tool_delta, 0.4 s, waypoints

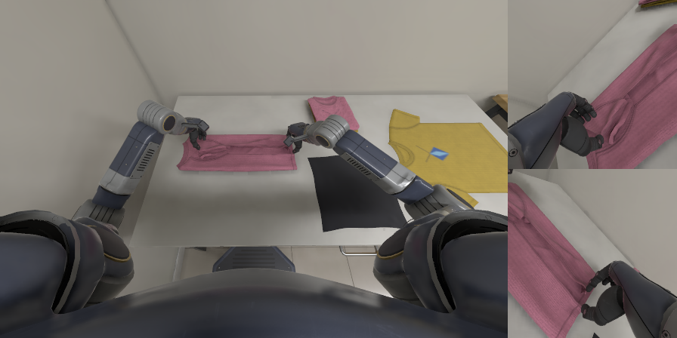R 153 541 419, -1 100 4, -29 -4 96, 39, tips 15 21 124, 21 58 126, 4 93 125, -12 94 121, -27 94 108. L -209 520 419, -1 100 -7, -17 -7 -98, 35, tips 15 -22 124, 21 -72 125, 4 -72 125, -13 -72 122, -28 -74 109. Base. Head 0 60. Camera 1408, 0 87 50, 100 0 0

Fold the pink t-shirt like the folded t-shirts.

R502496500500500494502t500500500i500513500m500494500r500494500l500494502 L508494499501499507501t500501500i500500500m500500500r500500499l500500500 E500499
